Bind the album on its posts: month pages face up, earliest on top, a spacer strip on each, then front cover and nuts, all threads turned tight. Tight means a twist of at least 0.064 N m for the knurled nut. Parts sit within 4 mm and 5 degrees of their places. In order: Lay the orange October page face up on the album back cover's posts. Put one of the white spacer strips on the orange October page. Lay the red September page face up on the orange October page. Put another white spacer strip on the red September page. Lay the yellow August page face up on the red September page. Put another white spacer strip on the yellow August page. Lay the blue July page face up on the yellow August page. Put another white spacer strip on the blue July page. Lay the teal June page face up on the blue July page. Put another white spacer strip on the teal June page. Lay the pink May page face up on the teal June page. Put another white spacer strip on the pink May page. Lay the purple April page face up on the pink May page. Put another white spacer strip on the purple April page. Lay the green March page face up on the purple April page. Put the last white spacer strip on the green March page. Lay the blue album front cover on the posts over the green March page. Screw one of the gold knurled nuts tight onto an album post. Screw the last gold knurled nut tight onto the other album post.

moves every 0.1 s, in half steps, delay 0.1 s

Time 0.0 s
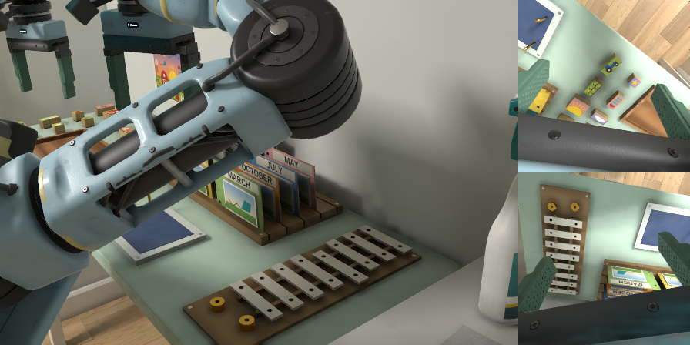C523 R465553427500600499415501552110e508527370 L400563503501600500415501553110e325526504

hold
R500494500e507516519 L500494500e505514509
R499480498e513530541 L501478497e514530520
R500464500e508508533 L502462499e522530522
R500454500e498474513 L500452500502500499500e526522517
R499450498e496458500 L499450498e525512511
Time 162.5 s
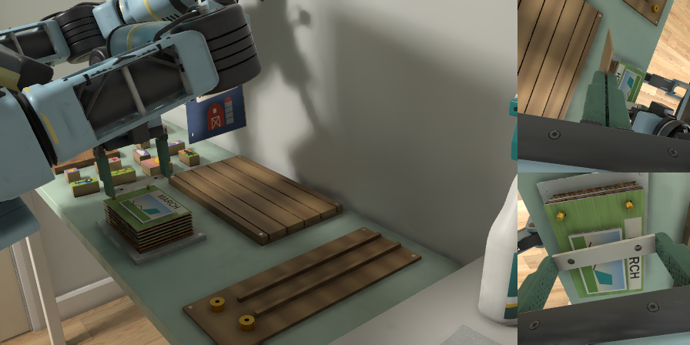C523 R440604484506599492578500562103e486533428 L484560502506584446435463434001e410543538

R479514527500506500500
R493510511
hold
hold
hold
hold
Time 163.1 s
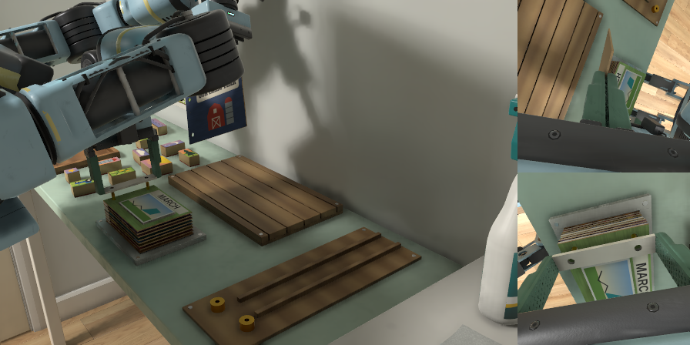C523 R435606490506599492581500558103e480536436 L484560502506584447435463434001e410543538

R500504500
R500508500
R500516500
R500522500
R500518500
R500510500
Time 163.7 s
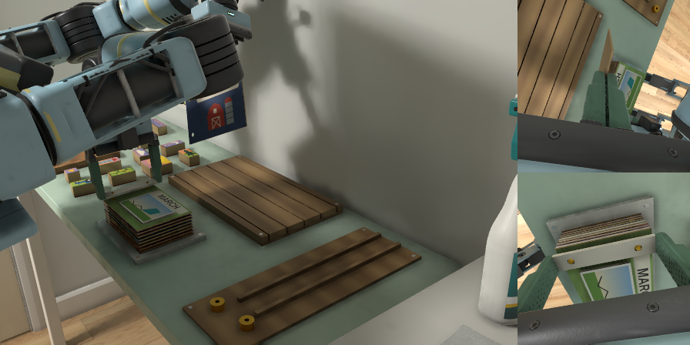C523 R435609490506599491581500558103e480537436 L484560502506584447435463434001e410543538

R500506500
hold
hold
R500500500500502500510
hold
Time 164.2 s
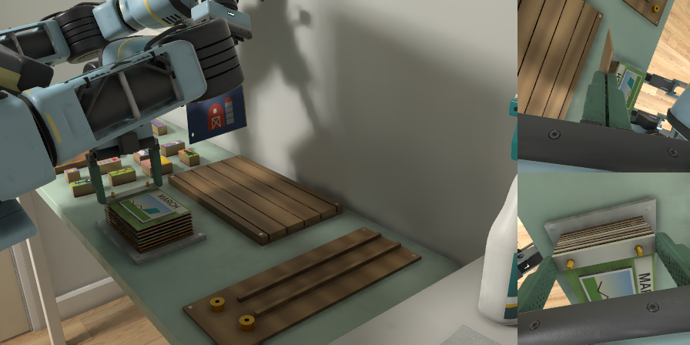C523 R435611490506599492581500558103e480538437 L484560502506584447435463434001e410543538

R500500500500500500500
hold
R500498500
R500486500
R502470499501498497500
R502450496504488491500
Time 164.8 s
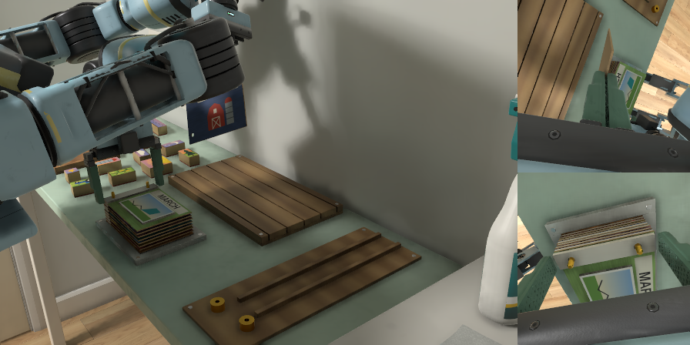C523 R435610490506599491582500558110e481538436 L484560502506584447435463434001e410543538

R506438494504480484500 L499500498498500501500
R506442494505474478500 L492504495493502504500
R506452494506472475500 L484510489488504507500
R508458493506472475500e481448495 L473518481479506512500e492522510
R508458493506474475500 L464524475474508518500e483522515
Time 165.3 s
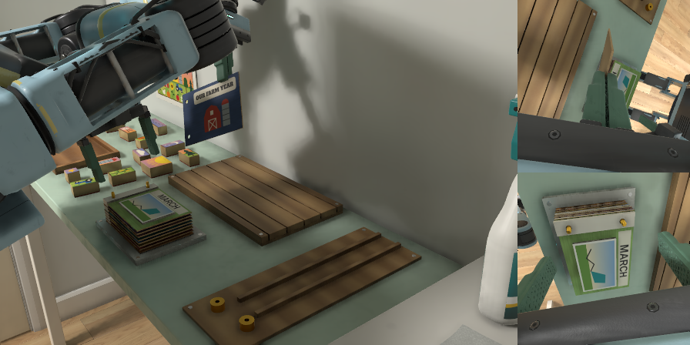C523 R437595488523597499568485572110e478526435 L482561501503582443435458437001e410545539

R506458494506474475500 L458526474470508520500e481520519
R505458492506472475500 L458524474468508521500e481528516
R506458494506472475500 L458522474467508520500
R506460494505476478500 L460522473469508519500
R504470495504482484500 L460524473470510520500
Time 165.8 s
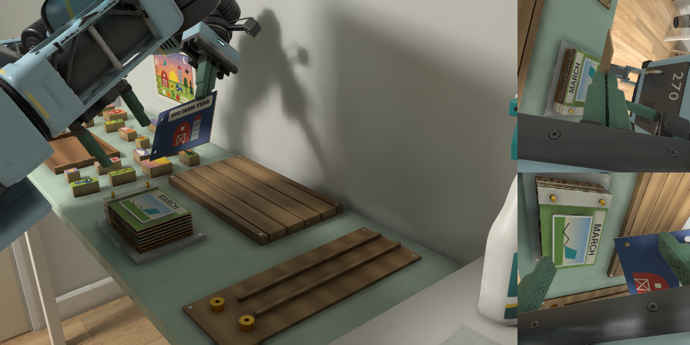C523 R439584486543589514541467585110e473513433 L472567494485562423441432457001e406553543

R502480499503488489500 L462520476470510520500
R502490499 L471516483477506516500
R500498500500498500500 L479510489485504509500
L490506495491502505500
hold
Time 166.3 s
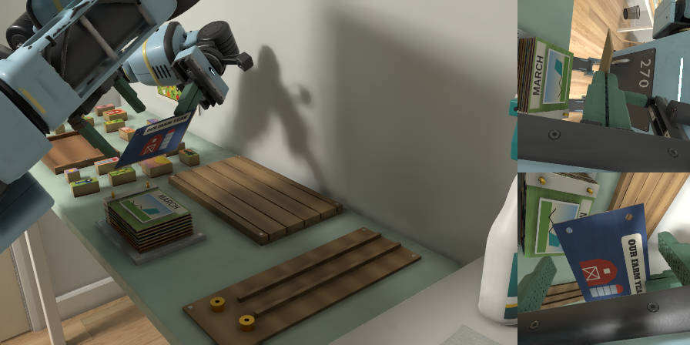C523 R439579486549585520529462588110e472509431 L463572488471539413450416479001e403565543

hold
hold
R502510499
R504518500500498500500
R508526502
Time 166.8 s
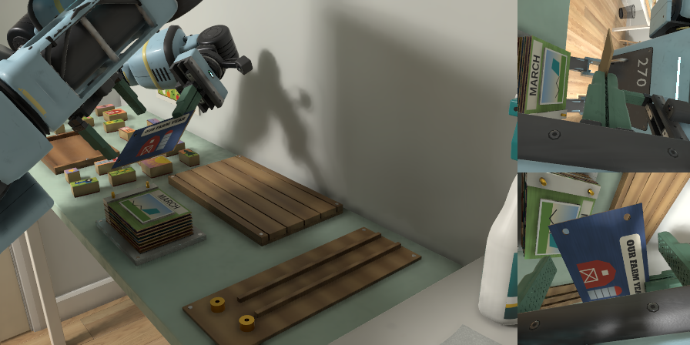C523 R439580486549585520529462588110e472510431 L462572488471538412451415480001e403566543

R512530504
R510526505
R507516503
R504506502
hold
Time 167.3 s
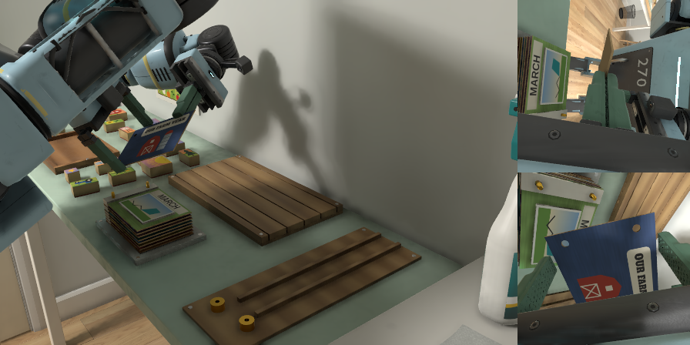C523 R442586487549585521529462588110e474513433 L462572488471538412451415480001e403566543

hold
hold
R500500500500500500494
hold
R500500500500500500494
hold
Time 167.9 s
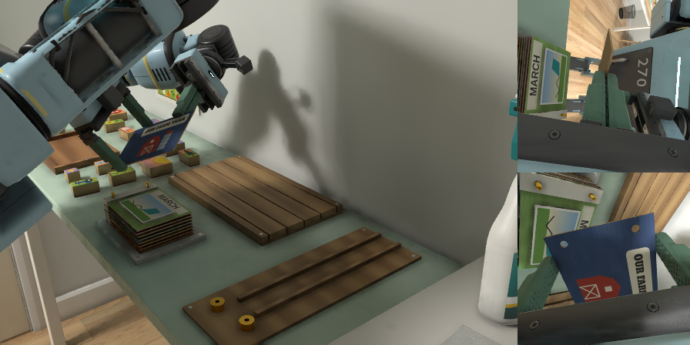C523 R442586487549585521529462588104e474513433 L462572488471538412451415480001e403566543

R500500500500500500494
hold
hold
hold
L500500500500500500523
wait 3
